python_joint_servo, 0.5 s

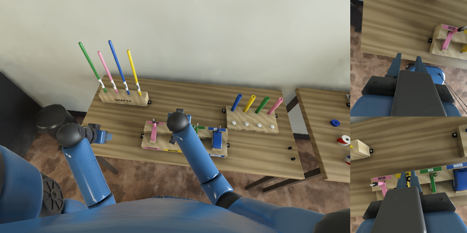R joints -38 8 102 -21 -82 36, 522 32 166, 57 0 -82, -1 -100 0, 14. L joints 33 -13 134 13 -99 -28, 378 350 189, 41 0 -91, 0 -100 0, 40. Torso joints 641. Base. Camera 98 8 872, 52 6 -85, 11 -99 0
right.servo_j([-0.669, 0.148, 1.780, -0.371, -1.439, 0.632])
right.gripper.move(0.014)
left.servo_j([0.572, -0.231, 2.334, 0.223, -1.736, -0.492])
left.gripper.move(0.040)
torso.move(0.641)
base.move(0.000, 0.000, 0.000)

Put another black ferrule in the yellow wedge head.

right.servo_j([-0.717, 0.175, 1.722, -0.389, -1.425, 0.685])
right.gripper.move(0.000)
left.servo_j([0.574, -0.231, 2.333, 0.225, -1.736, -0.493])
